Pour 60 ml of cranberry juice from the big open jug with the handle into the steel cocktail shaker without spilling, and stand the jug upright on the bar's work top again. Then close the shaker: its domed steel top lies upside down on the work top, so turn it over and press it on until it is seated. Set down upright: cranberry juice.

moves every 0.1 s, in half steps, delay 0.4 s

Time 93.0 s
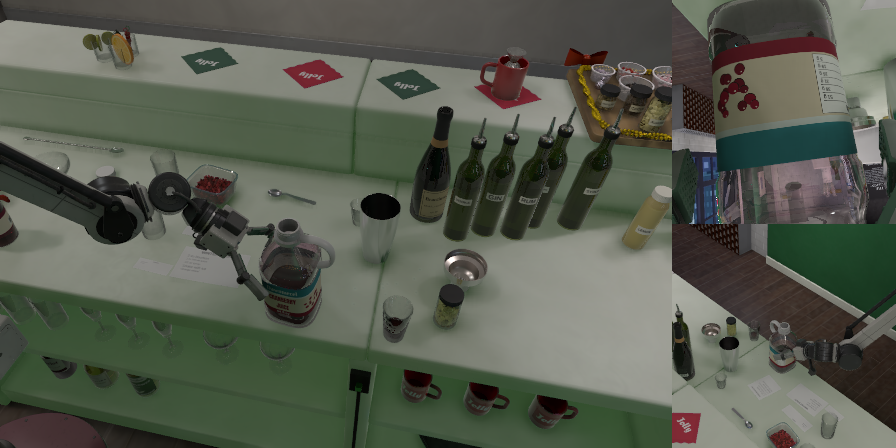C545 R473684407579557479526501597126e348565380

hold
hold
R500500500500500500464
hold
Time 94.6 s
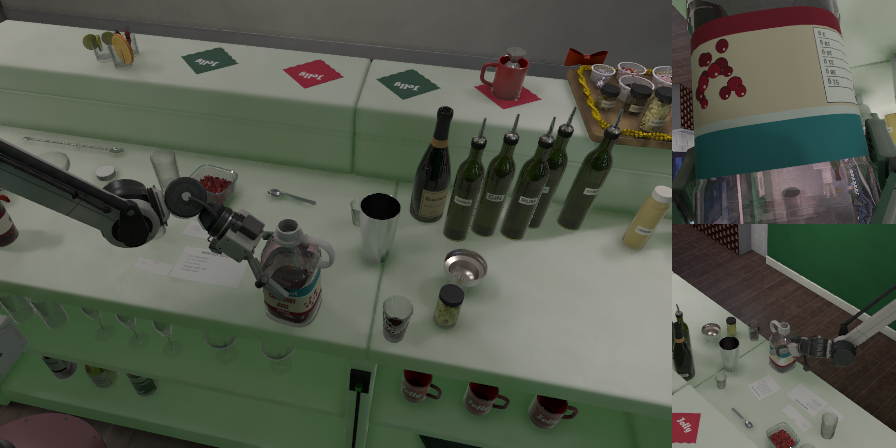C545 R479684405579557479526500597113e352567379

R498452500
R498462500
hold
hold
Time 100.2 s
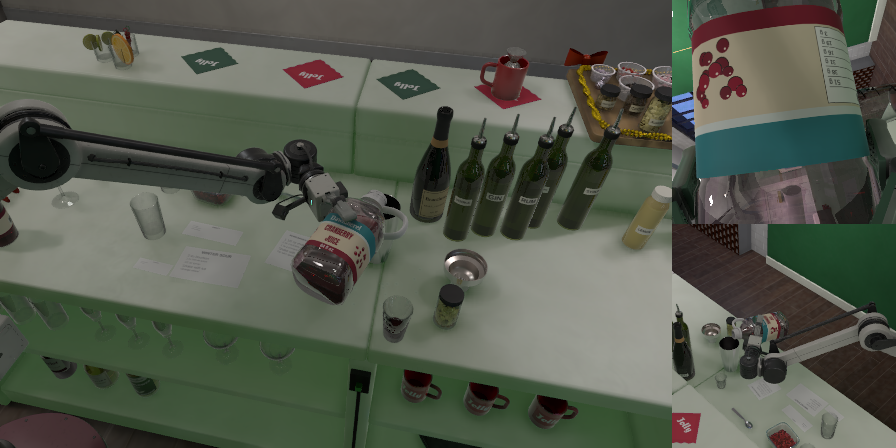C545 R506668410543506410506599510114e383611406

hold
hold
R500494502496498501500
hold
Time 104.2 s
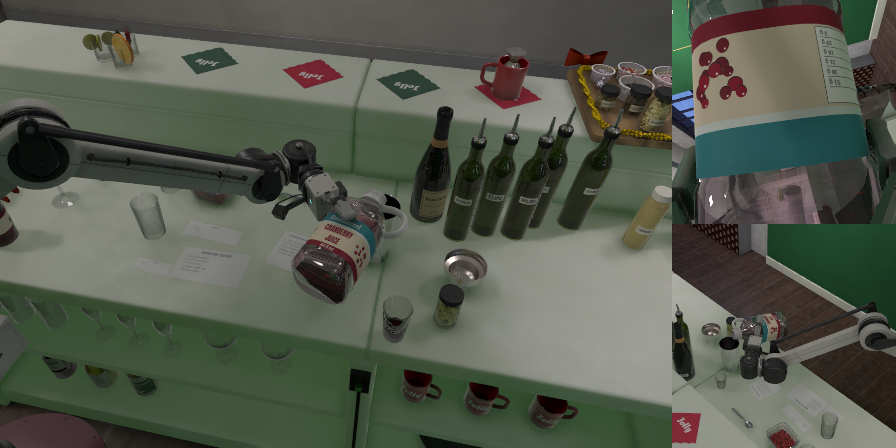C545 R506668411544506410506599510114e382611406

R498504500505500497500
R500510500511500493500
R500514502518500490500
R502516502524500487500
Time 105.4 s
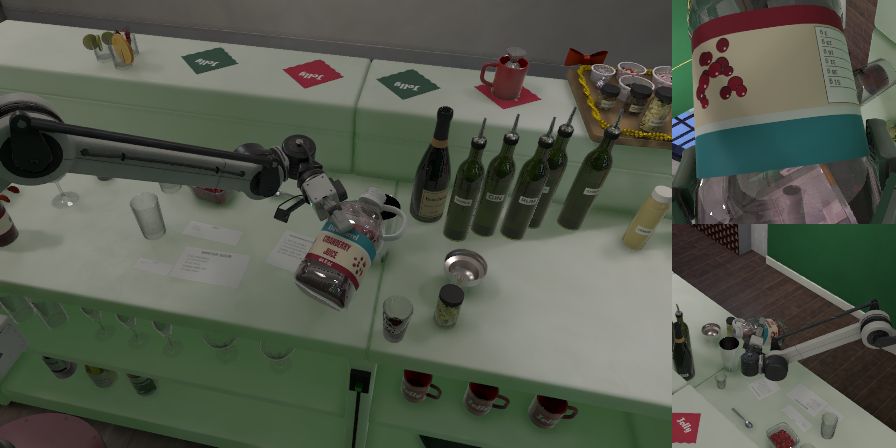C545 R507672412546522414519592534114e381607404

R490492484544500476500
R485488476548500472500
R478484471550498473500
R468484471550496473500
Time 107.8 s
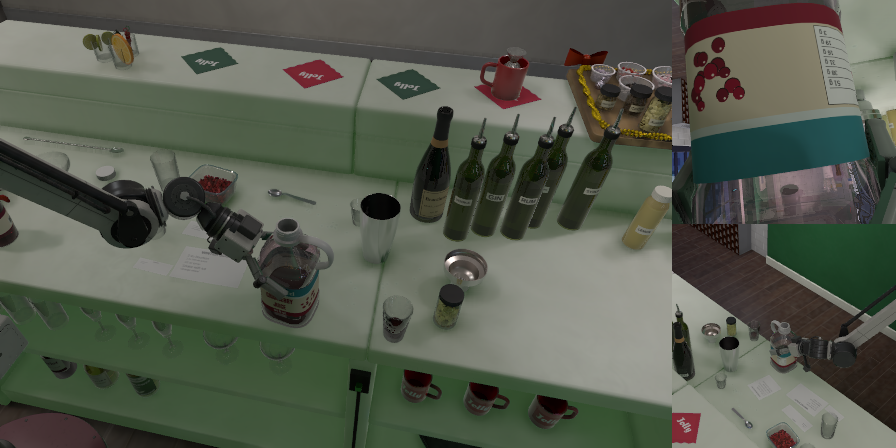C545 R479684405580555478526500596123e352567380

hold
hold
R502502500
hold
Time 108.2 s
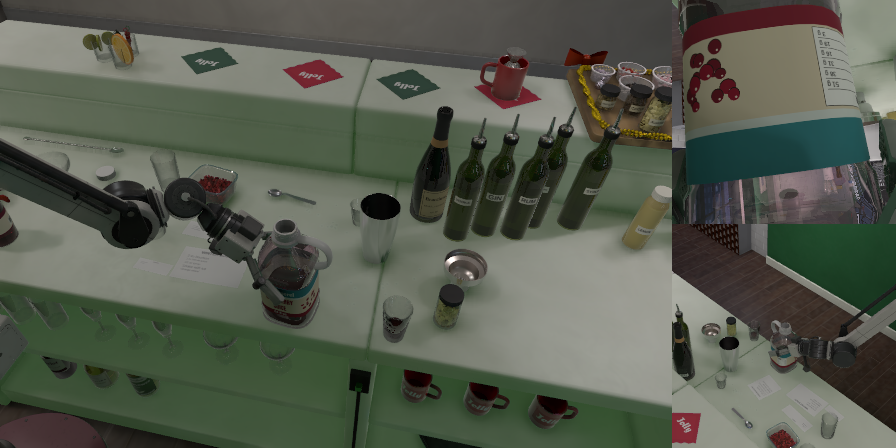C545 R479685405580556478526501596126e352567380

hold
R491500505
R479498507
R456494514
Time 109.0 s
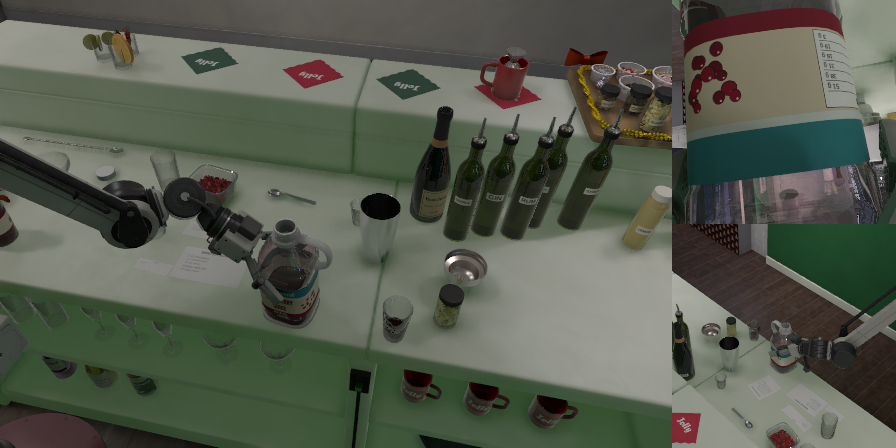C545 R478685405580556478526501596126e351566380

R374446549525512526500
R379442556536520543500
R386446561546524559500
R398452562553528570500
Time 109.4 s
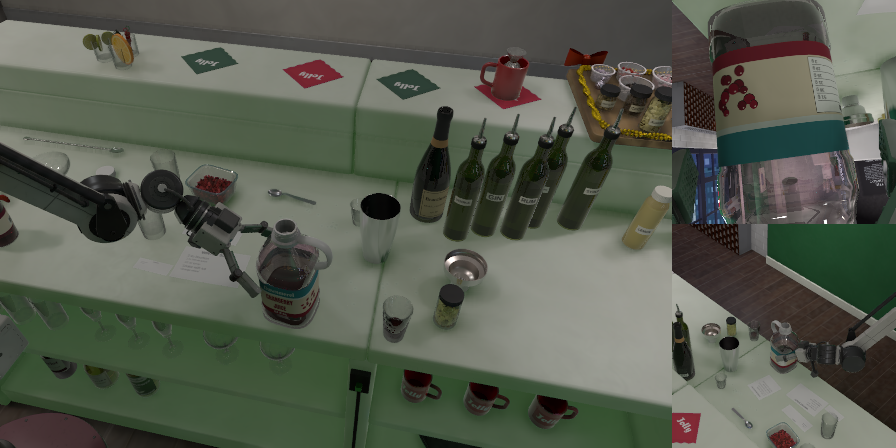C545 R464682409580557478526500596126e340561379

R404452563556528575500
R408450564558528577500
R412446564558526577500
R414442565558524579500
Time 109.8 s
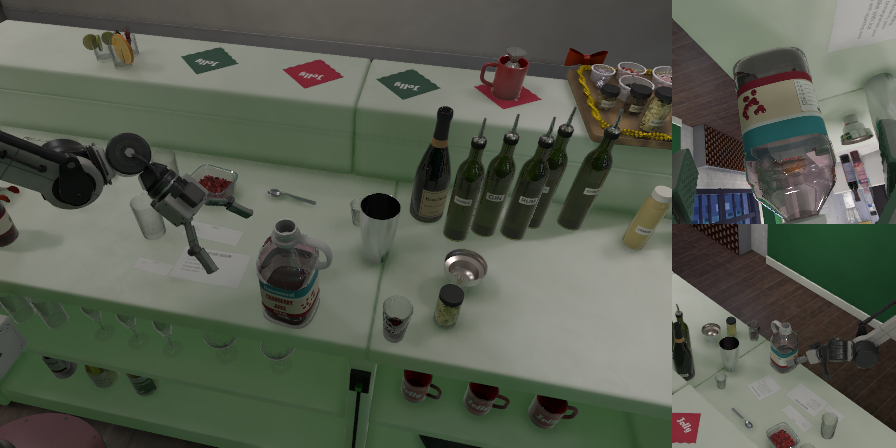C545 R447674417566573482535490593126e326555373

R416438565560522579500
R416432565560520579500
R418426563562518577500
R420420563564514578500
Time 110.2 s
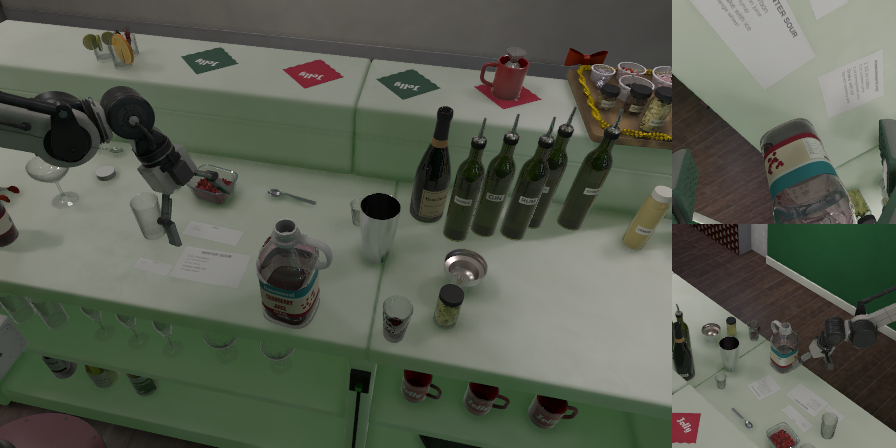C545 R430666428525597504558482580126e319552365

R423416562566510578500
R425410558566504576500
R430408555564500574500
R437412544559496567500
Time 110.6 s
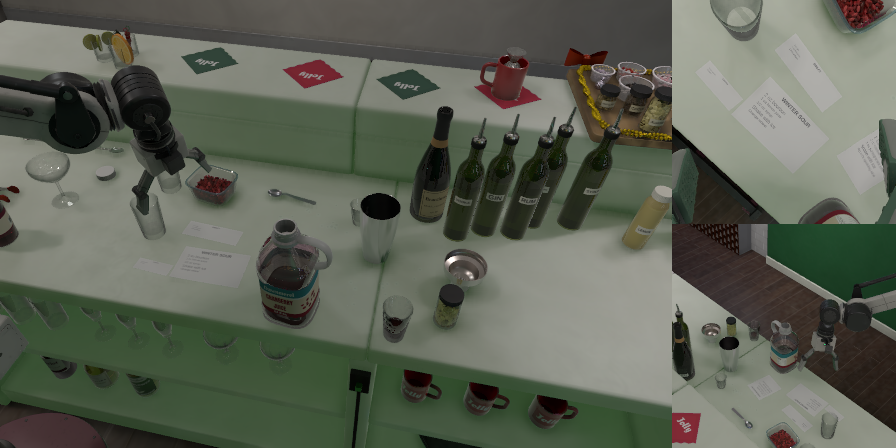C545 R418657437490595531572485568126e320552364

R447424535551492556500
R462442525539492542500
R473460516528494528500
R487478508518496517500
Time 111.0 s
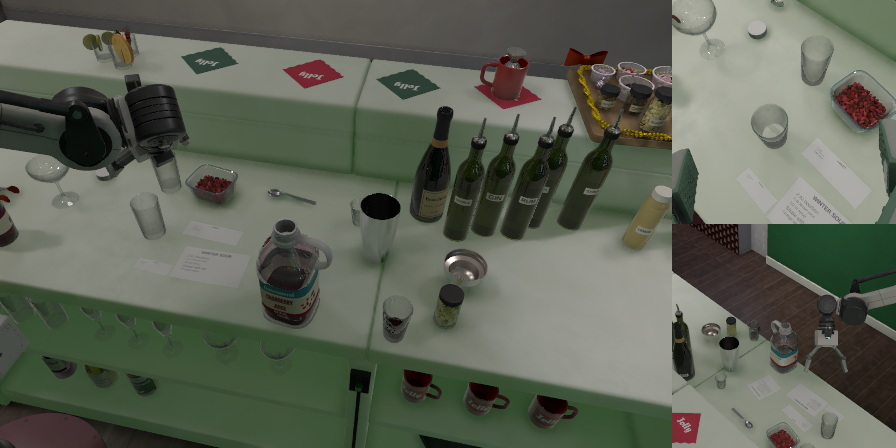C545 R404642448455563563579495561126e326553364

hold
hold
hold
hold
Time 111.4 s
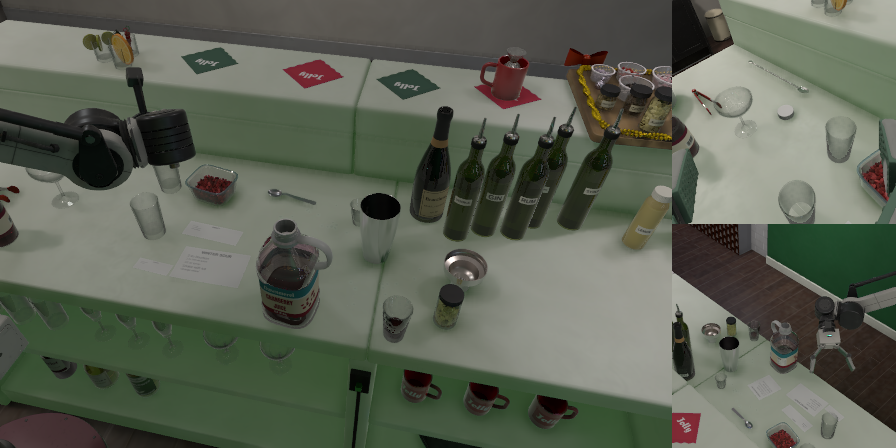C545 R398633452442538572578500563126e330554366

B501500500
B506500500
B512500500
B519500500
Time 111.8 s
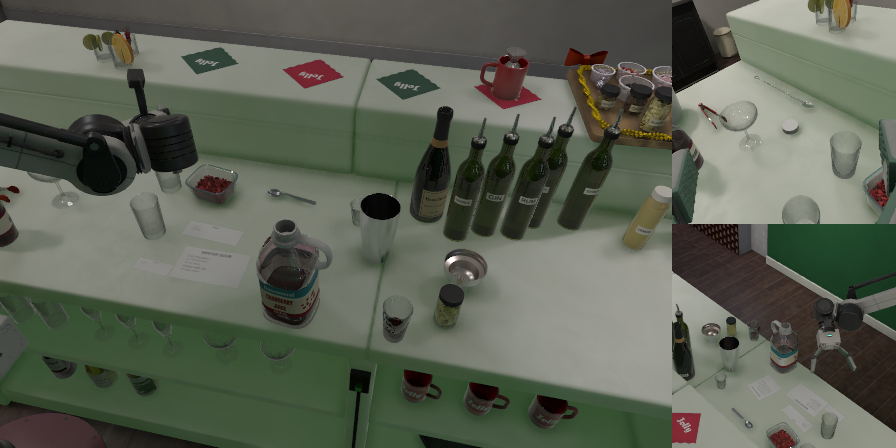C545 R397632452440534572577500564126e330555366

B525501500
B531501500
B537500500
B543500500
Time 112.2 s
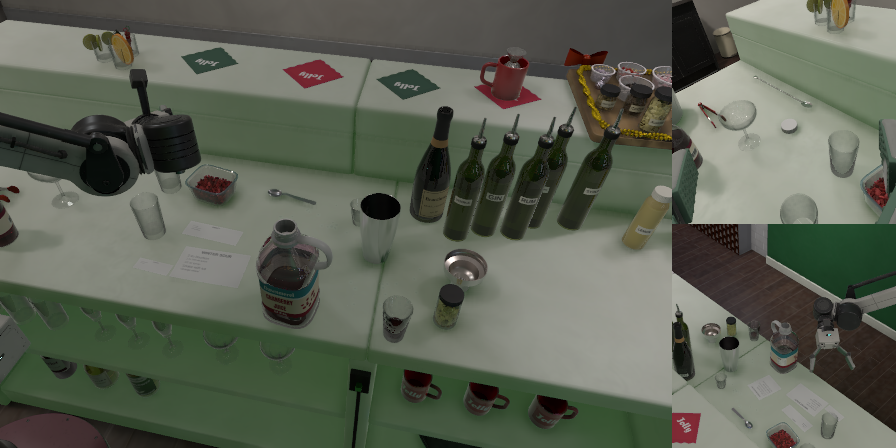C545 R400632451440534573577500564126e335555365

B548501500
B553501500
B557501500
B562501500
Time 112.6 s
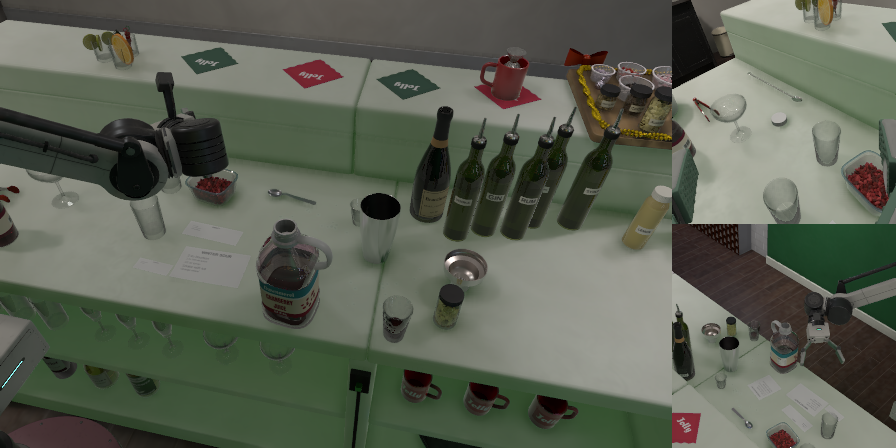C545 R413632448440534573577499564126e349555362

B565501500
B568501500
B571501500
B574501500
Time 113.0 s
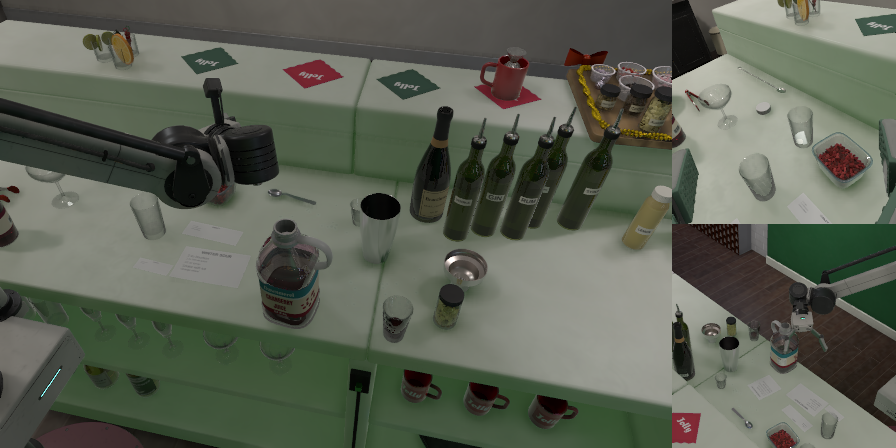C545 R436632444440534573577500564126e372555357

B575501500
B576501500
B576501500
B576501500
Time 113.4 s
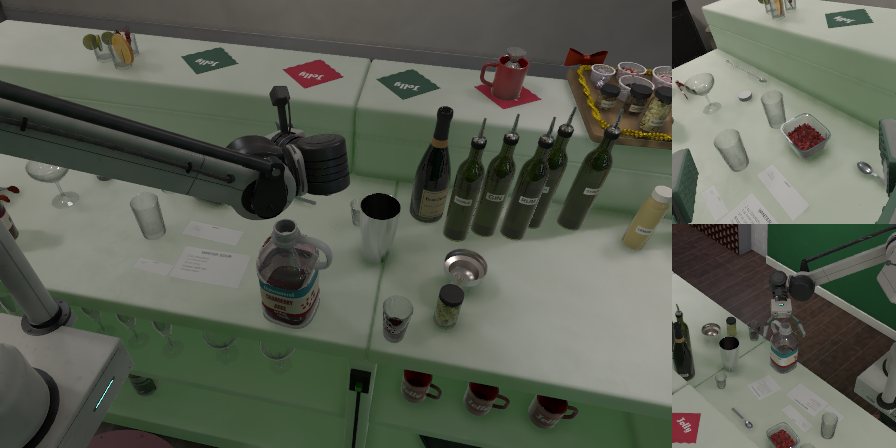C545 R464632438440534572577500564126e401555351

B576501500
B575501500
B573501500
B571501500
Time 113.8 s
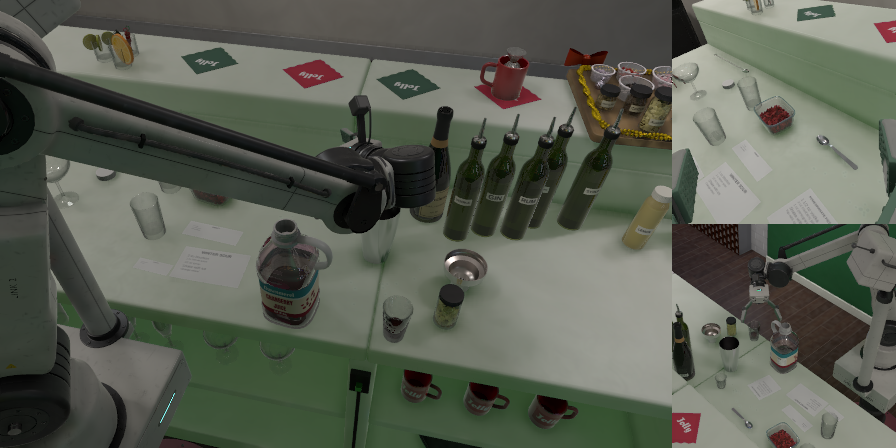C545 R495632432440534572577500564126e432555345

B568501500
B565501500
B561501500
B557501500
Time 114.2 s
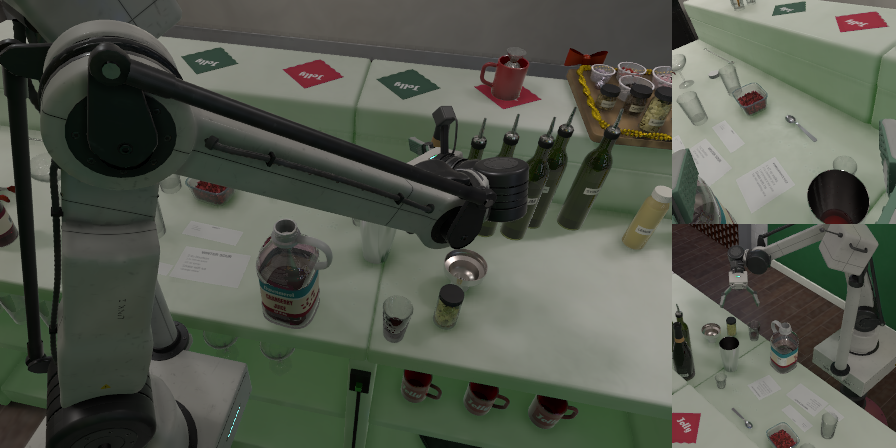C545 R526632425440534572577500564126e463555339

B552501500
B547500500
B542500500
B536501500
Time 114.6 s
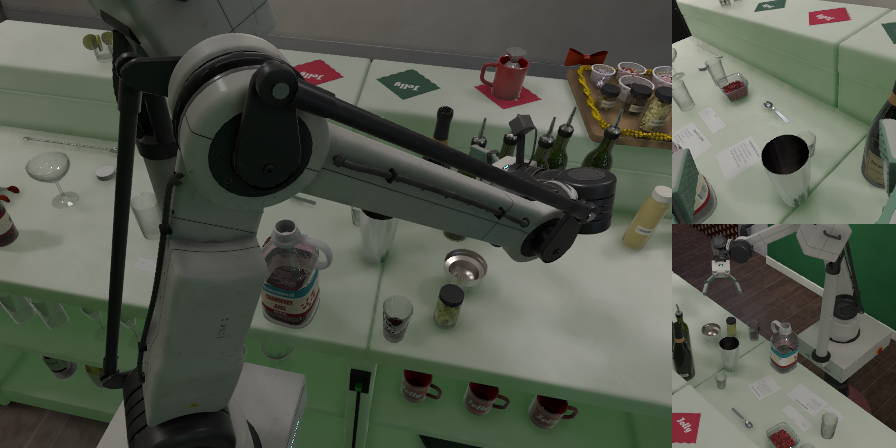C545 R552632420440534572577500564126e488555333

B530501500
B517500500
hold
hold
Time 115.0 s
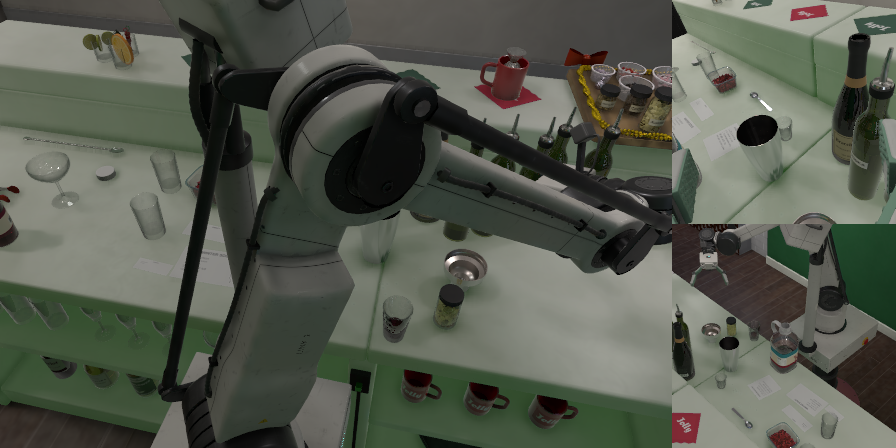C545 R571632416440534573577500564126e506555330

hold
hold
hold
R500510498
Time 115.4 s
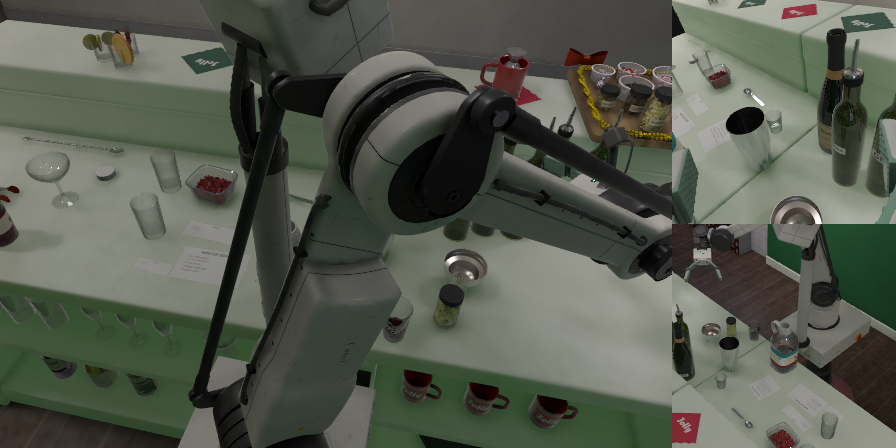C545 R577632415440534572577500564126e510555329

R500526498
R499552494
R499578492
R500610488
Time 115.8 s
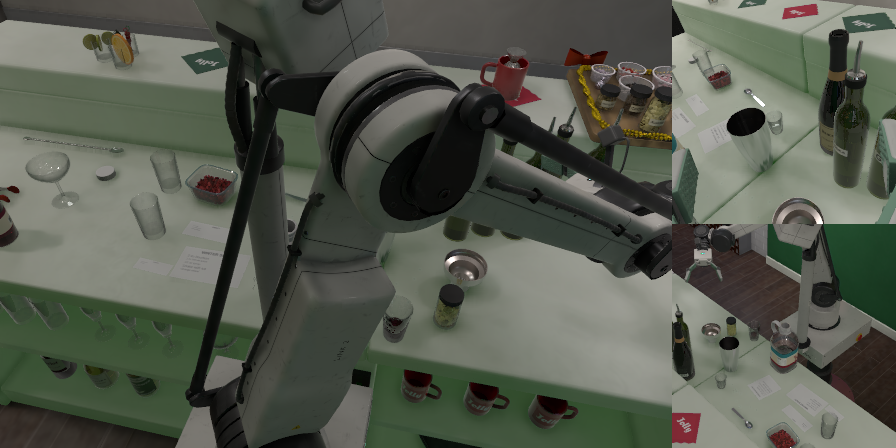C545 R577632415440534572577500564126e510555329

R498634486
R496652487
R491656489498500500500
R489642494
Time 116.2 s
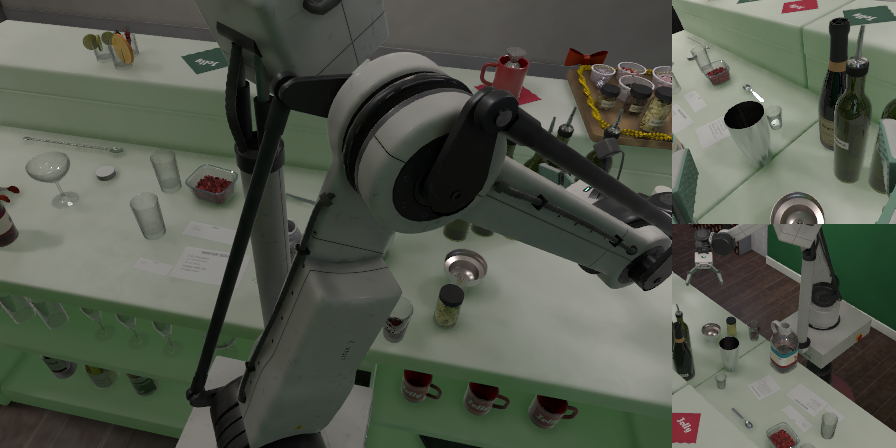C545 R577640414440534573577499564126e516557331

R488620500
R489588505
R491560507
R493532505
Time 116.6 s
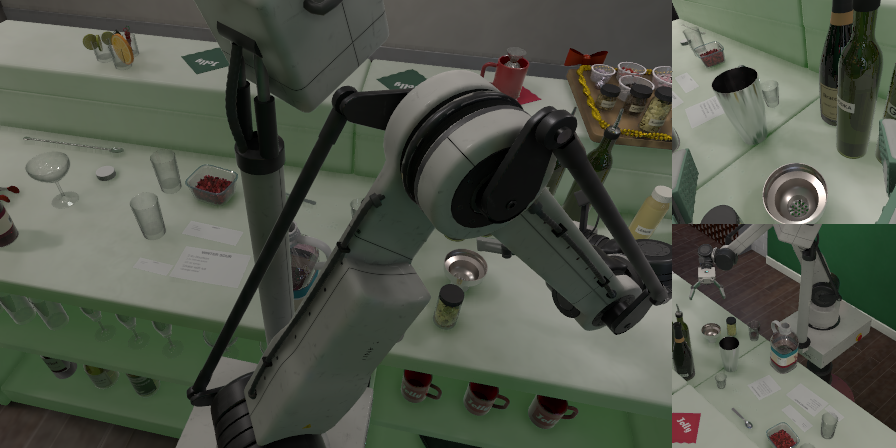C545 R576664412440533573577500563126e530564336

hold
hold
hold
hold
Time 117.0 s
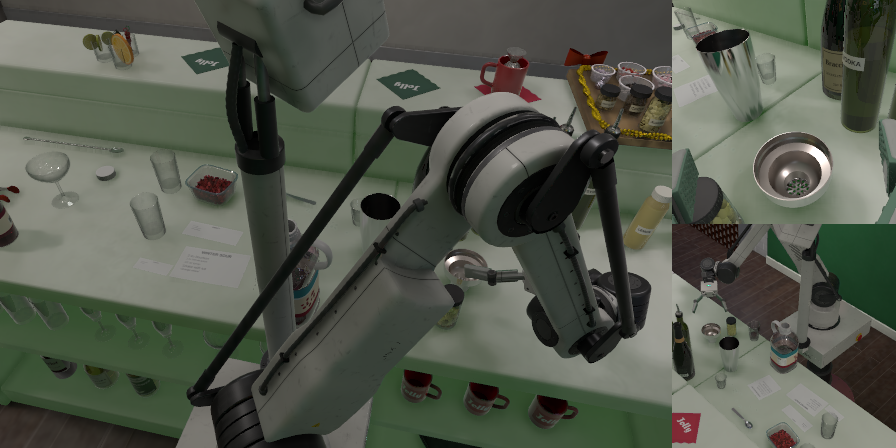C545 R574678413440534573577500564126e538570339

R497504506500498502480
R492510513504494503500
R482520526507490507500
R473528537509484509500
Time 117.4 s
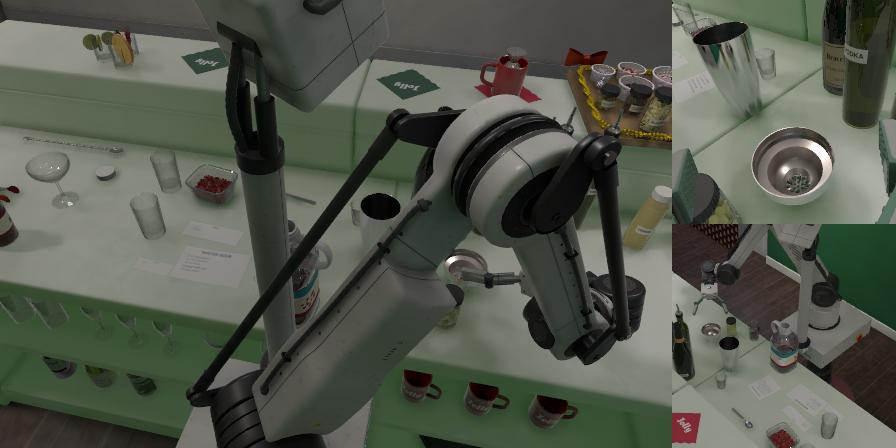C545 R574679413440534573577500564126e538570339

R468538544510482512500
R467548546510480512500
R471556536511482510500
R476562525509486507500
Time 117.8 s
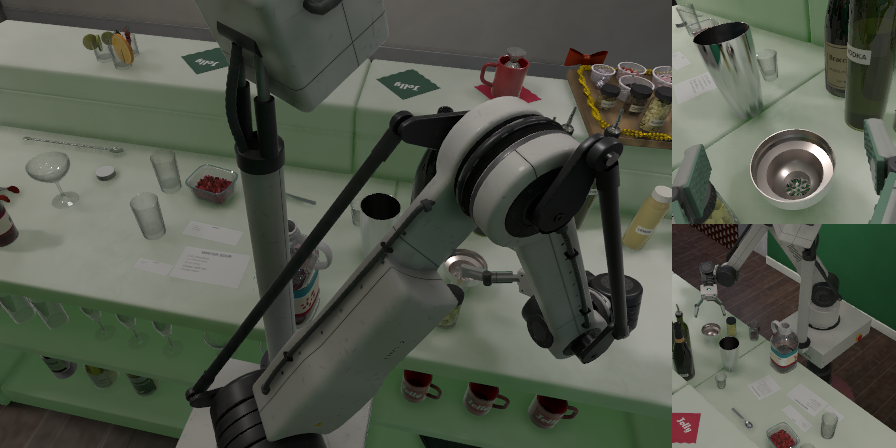C545 R572681415437531571575500566106e541573343

R484560514505492505500
R489554507
R492544503
R494534501
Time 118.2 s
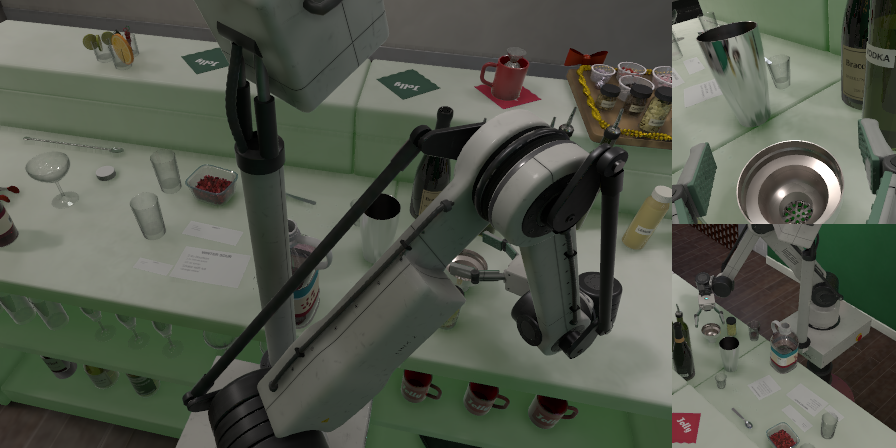C545 R568687422429524566569500573106e547580349

R498522502
hold
R500504500
hold
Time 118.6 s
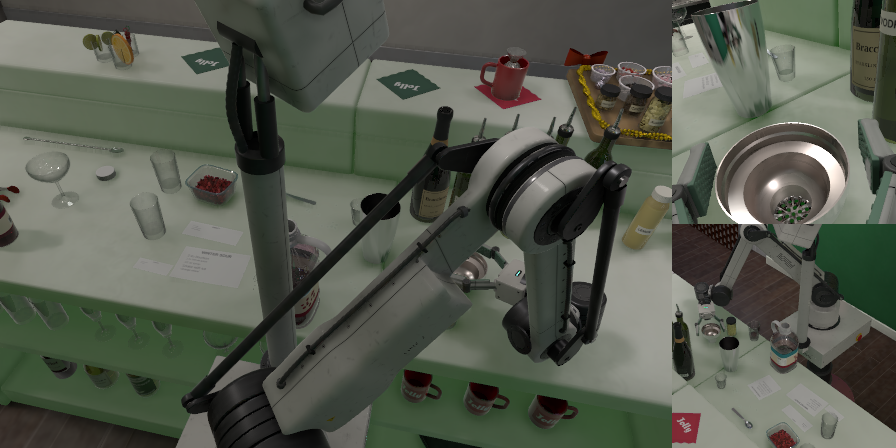C545 R565697423427521565566500575106e554589354

R500500500500500500465
R500500500
hold
hold
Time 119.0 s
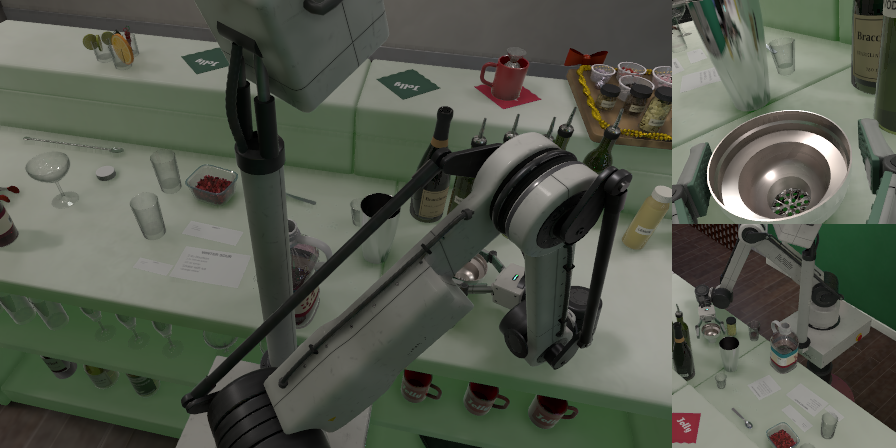C545 R565699424427521564566500575106e554590355

hold
hold
hold
hold
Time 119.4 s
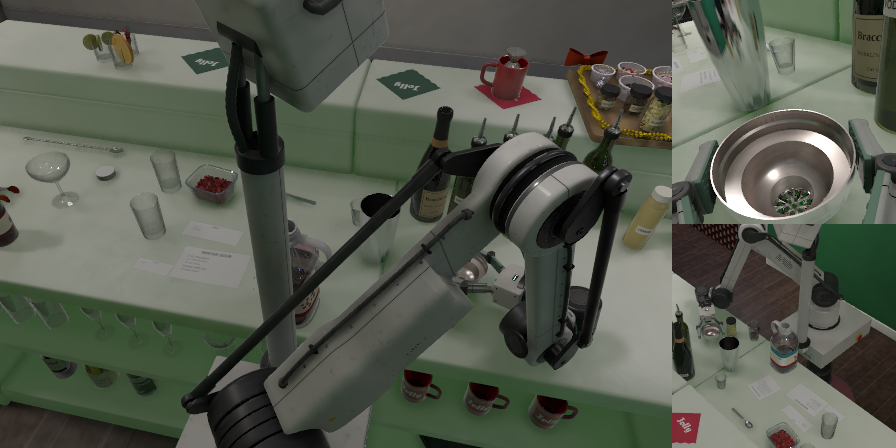C545 R565699424427521564566500575095e554590355

R500490500
R500478500
R500452500
R500428500
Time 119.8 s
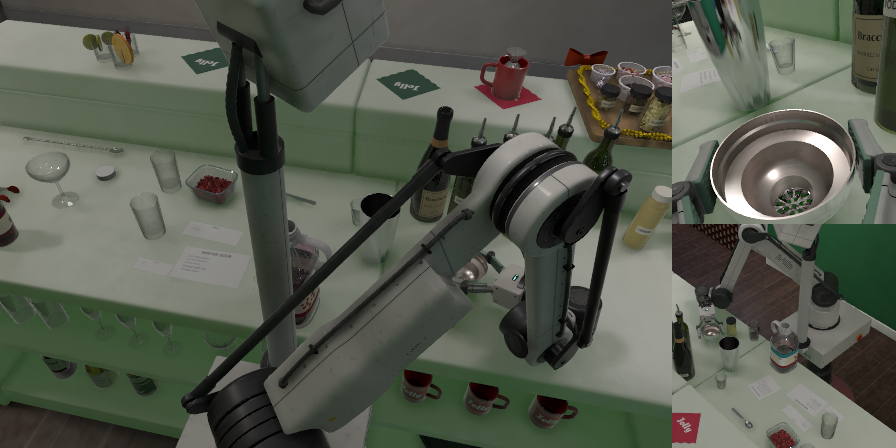C545 R565699424427521564566500575095e554590355

R504398501498502498500
R512376502493506495500
R528366500482514485500
R549366499469522477500
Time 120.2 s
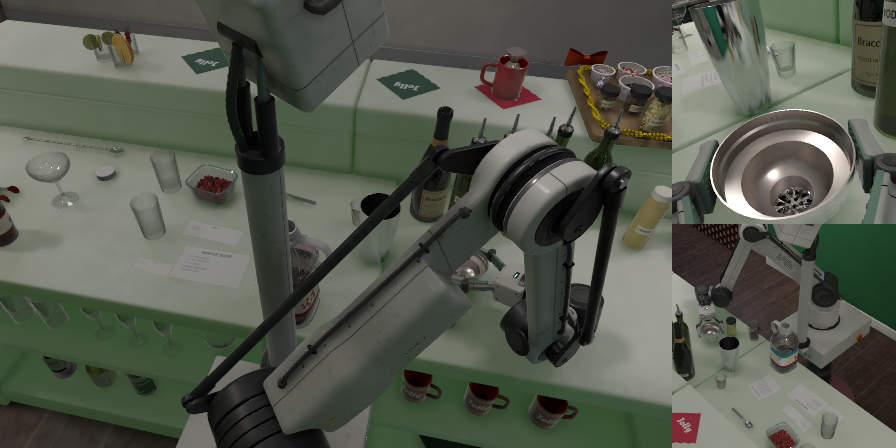C545 R565695424426521564566500575095e551586353

R570376494454528465500
R585388486441528457500
R594402479436526451500
R597412471435524446500
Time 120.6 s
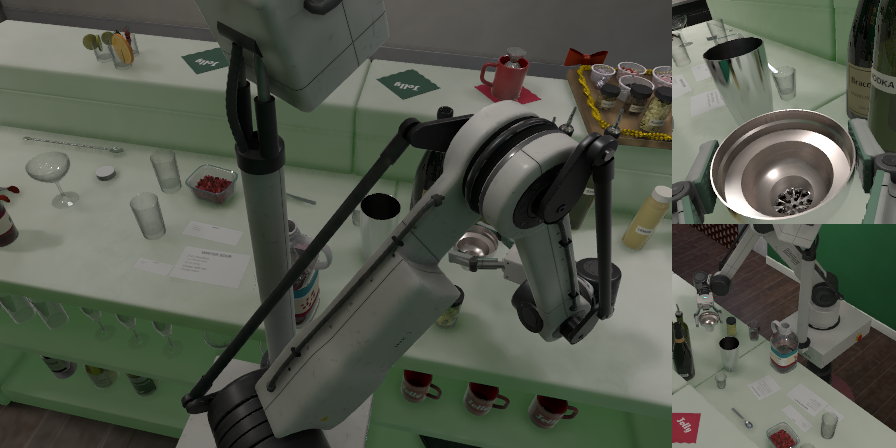C545 R568676424430529565569502573095e535570345

R589426470443520449500
R577438472452516455500
R558454478465510465500
R540468486475506474500
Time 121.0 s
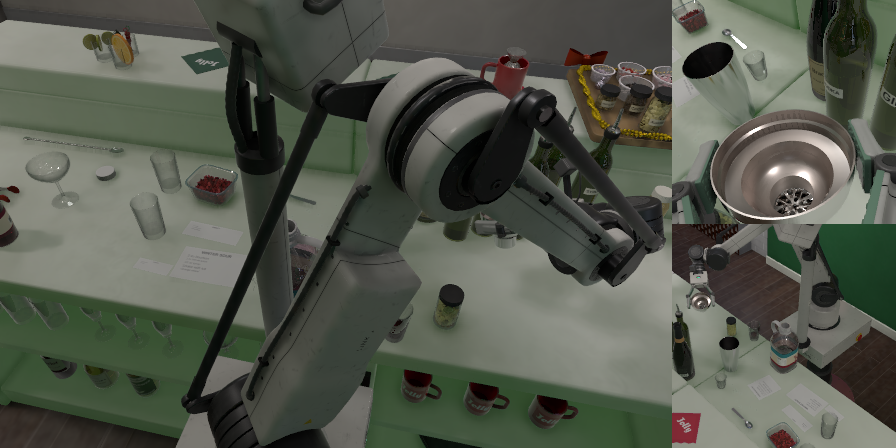C545 R579660422446557562578506563095e519559337

R523482491484504486500
hold
R506498499
hold
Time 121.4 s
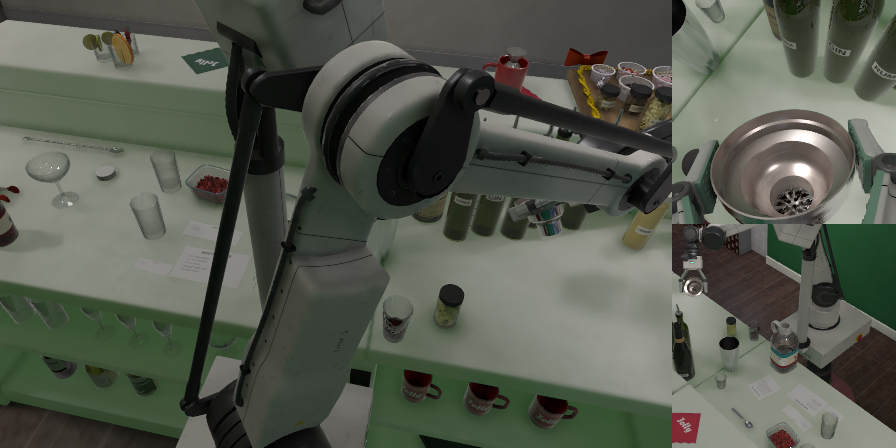C545 R592649418471585544584502554095e506554332

hold
hold
hold
R500502500
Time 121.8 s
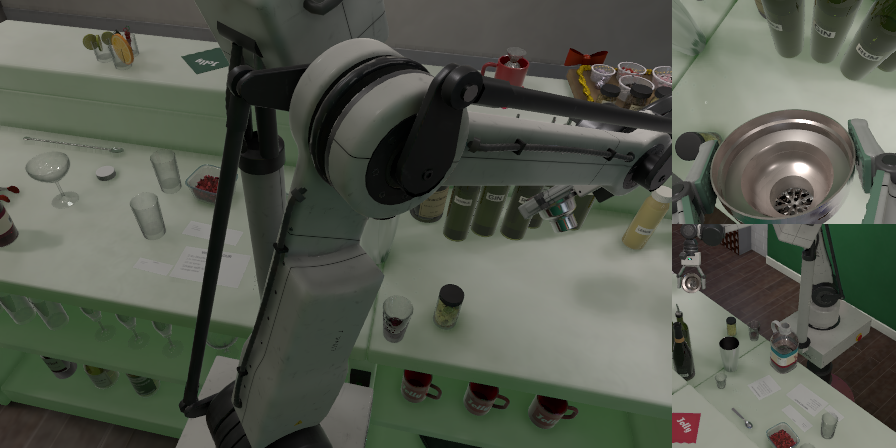C545 R595647417475588540585501553095e505554332

hold
hold
hold
hold
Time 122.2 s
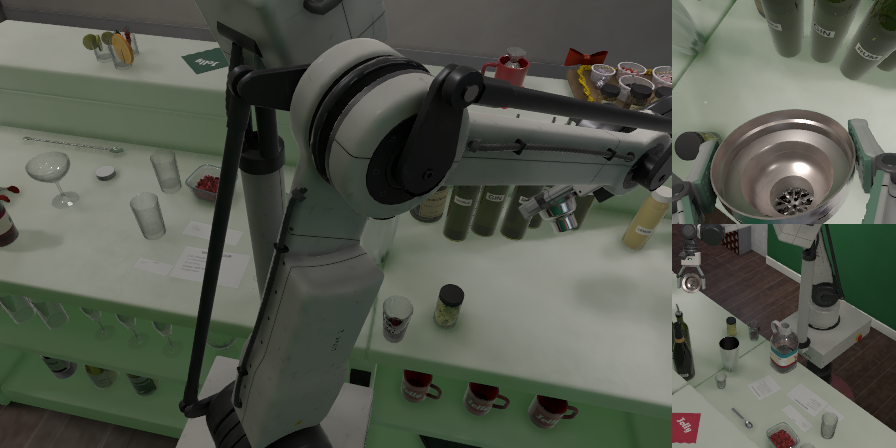C545 R595647417475588540585501553095e505554332

B496500500
B489500500
B481500500
B473499500
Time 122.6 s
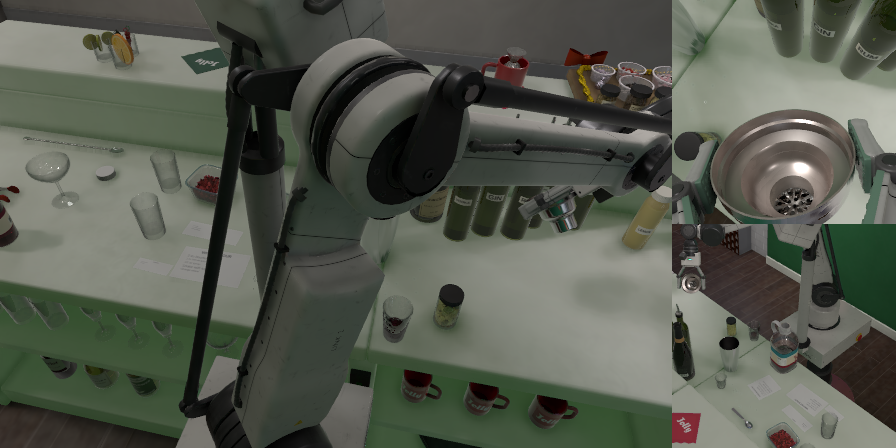C545 R595647417475588540585501553095e506554332

B465499500
B458500501
B452500501
B446499501
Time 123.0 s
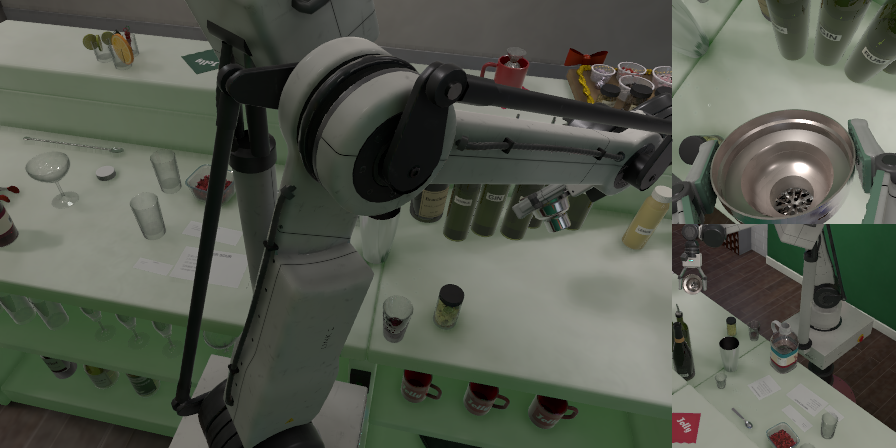C545 R590648418475588540585501553095e499554333

B440499500
B435499500
B432499500
B429499501
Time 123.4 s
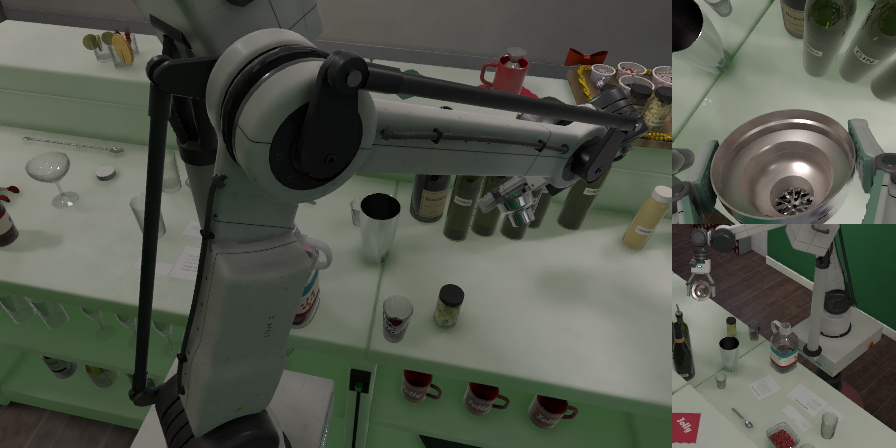C545 R574648422475588539585501553095e485554336

B427499501
B426499501
B426500500
B427500500
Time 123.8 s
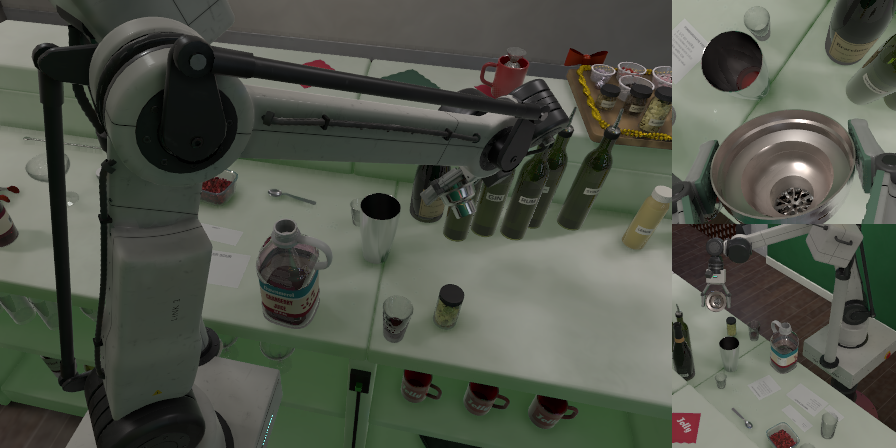C545 R545647427475588540585501553095e452554343

B428499501
B431499501
B434499501
B439499500
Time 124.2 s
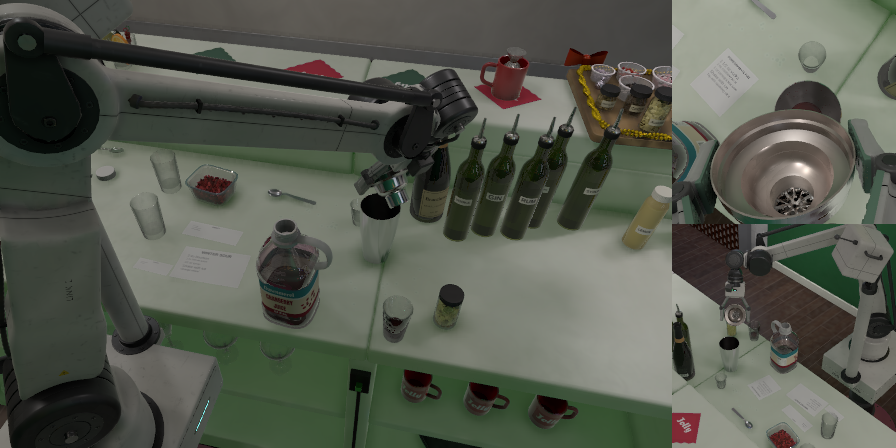C545 R514648434475588540585501553095e422554350

B444500500
B450500500
B457500501
B464500501
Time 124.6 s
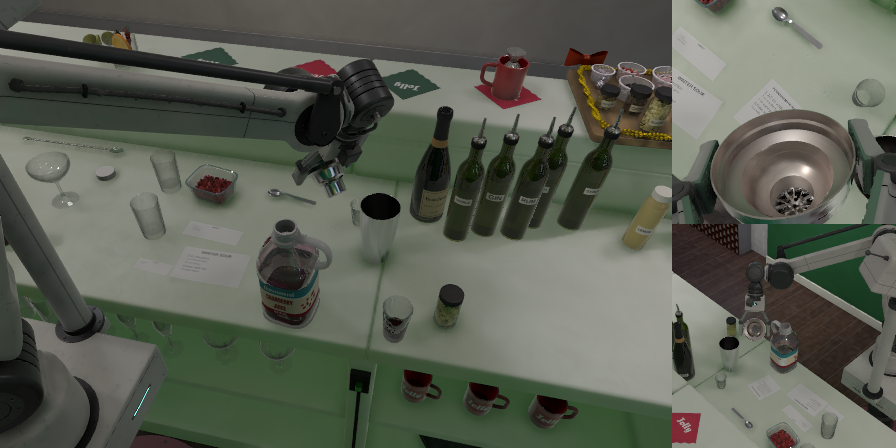C545 R486648440475588539585501553095e394554355

B471499500
B479499500
B487500500
hold
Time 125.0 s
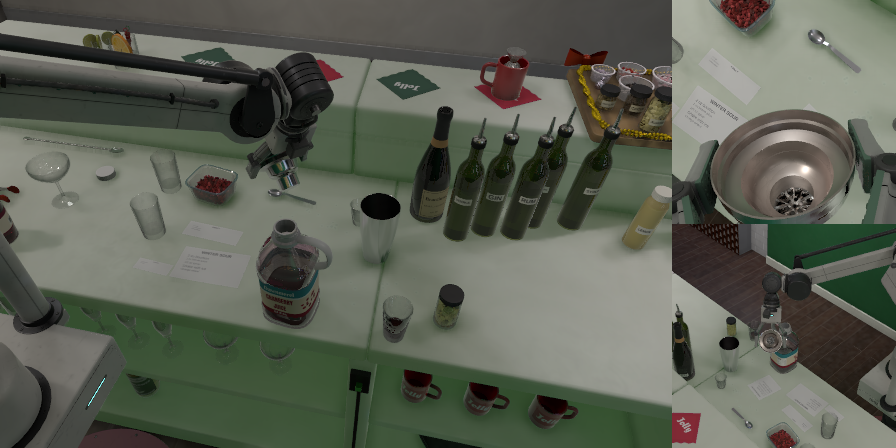C545 R466647444475588539585500553095e376554359

hold
hold
hold
hold
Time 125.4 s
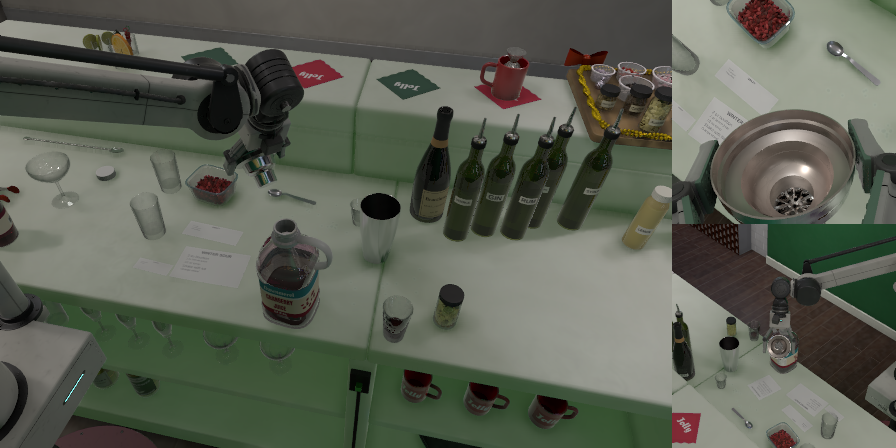C545 R458648446475588539585500553095e370554360

hold
R502500500
R506502499497500495500
R516506498491500489500
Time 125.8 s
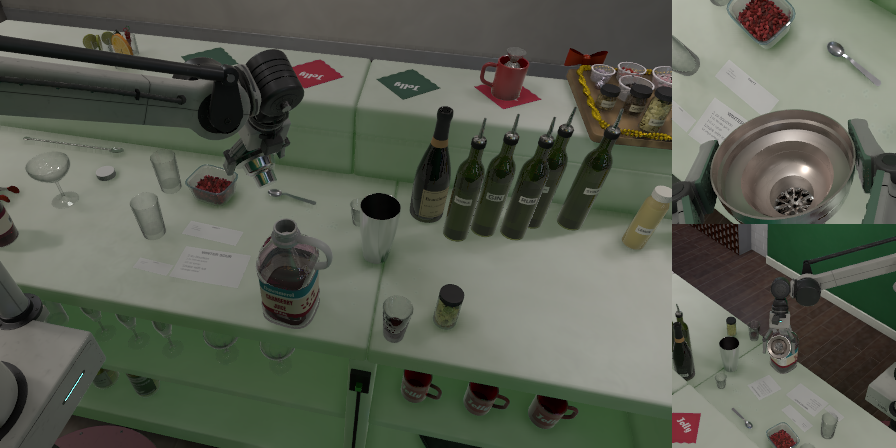C545 R458647446475588539585501553095e370554360

R533512497484498473500
R553520497475496460500
R573526496465494445500
R590528494457492431500
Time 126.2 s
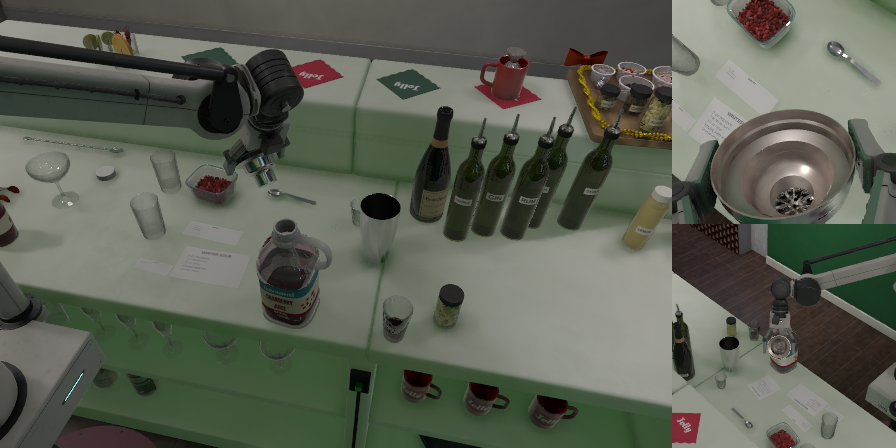C545 R459648446476589539585500553095e370554360

R602528492455488421500
R608524493453484415500
R610518493454482413500
R610514495454480413500
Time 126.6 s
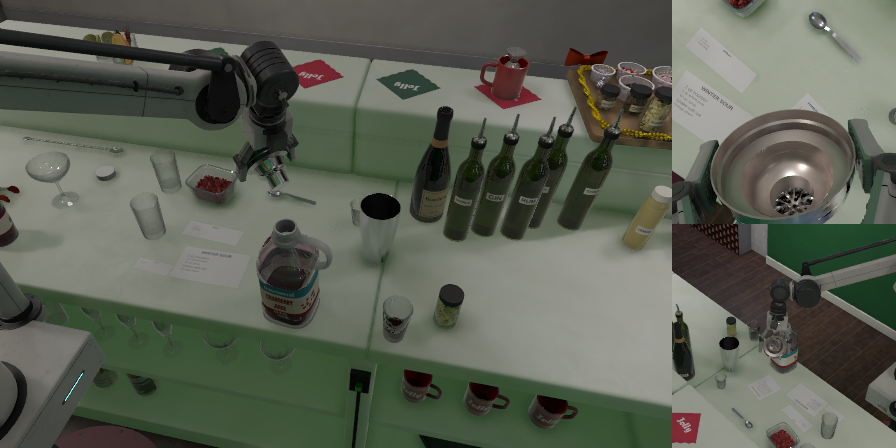C545 R467651445495597525582490556095e369554363

R609510497454478413500
R607508497454476413500
R605504499456476413500
R601504500454476413500
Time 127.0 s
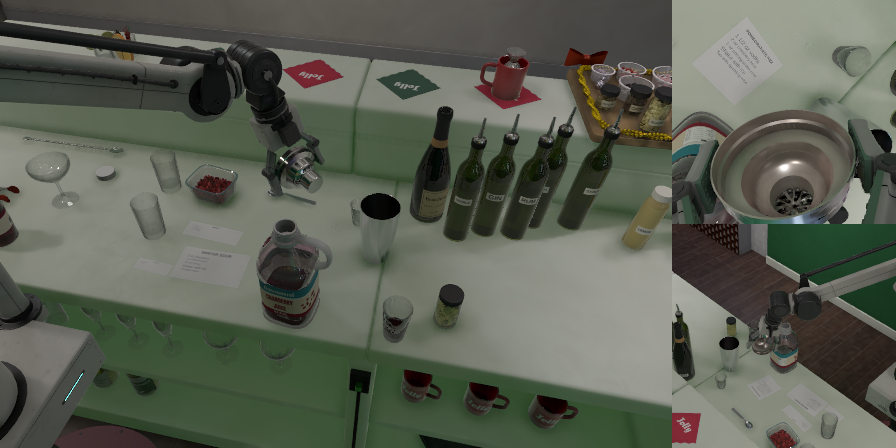C545 R484656444537593502568471567095e370555367

R599506500453474415500
R595508499451474416500
R591514501446474422500
R585520500444474425500
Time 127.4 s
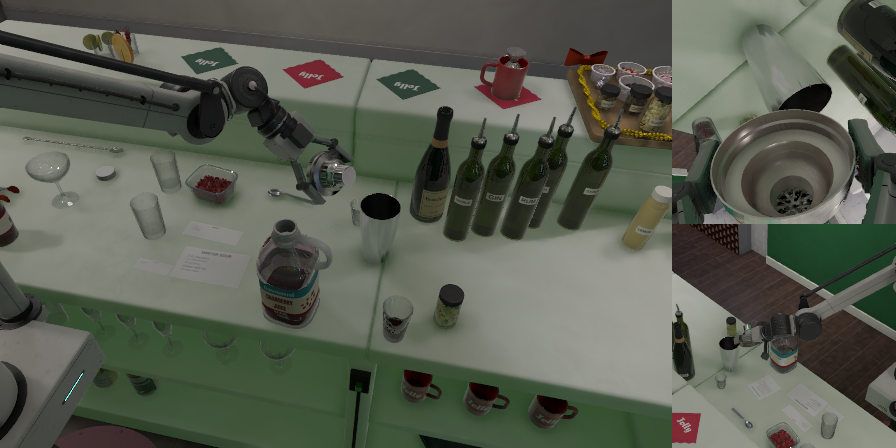C545 R502657443575565490543464583095e376559376

R575534500446478438500
R561542500453482449500
R544544500466488467500
R530538500478494481500
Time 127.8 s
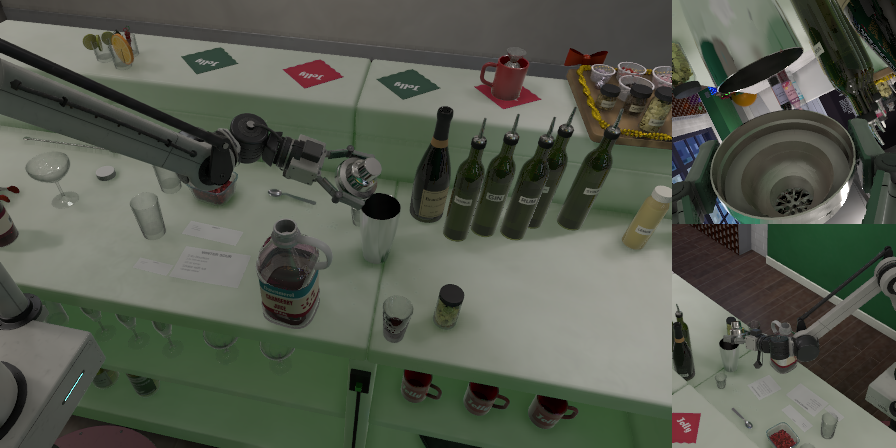C545 R517659443597522490515475596095e390570387

R516524498
R506512499496498497500
hold
hold
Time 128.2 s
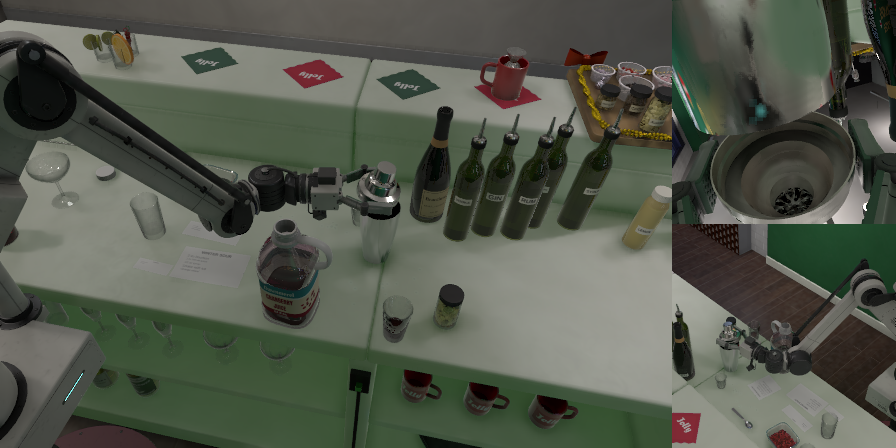C545 R527665443600493498502497600095e404583394

hold
hold
hold
R500498500
